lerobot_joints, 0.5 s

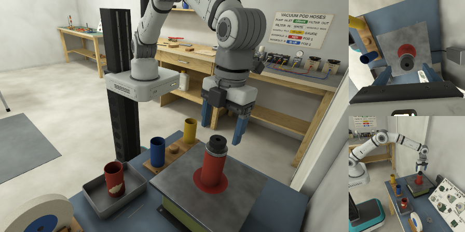R joints 29 48 63 0 69 74, 656 -332 296, 1 0 -100, 97 -23 1, 85. Torso joints 582. Base. Camera 791 -710 549, -51 70 -50, 79 61 5
{"j1.pos": 29.2, "j2.pos": 47.6, "j3.pos": 63.0, "j4.pos": 0.1, "j5.pos": 69.1, "j6.pos": 74.1, "grip.pos": 77, "t1.pos": 582.5, "forward.pos": 0.0, "left.pos": 0.0, "turn_left.pos": 0.0}

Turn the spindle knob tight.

{"j1.pos": 29.1, "j2.pos": 35.5, "j3.pos": 72.1, "j4.pos": -0.1, "j5.pos": 71.8, "j6.pos": 34.1, "grip.pos": 82, "t1.pos": 582.4, "forward.pos": 0.0, "left.pos": 0.0, "turn_left.pos": 0.0}
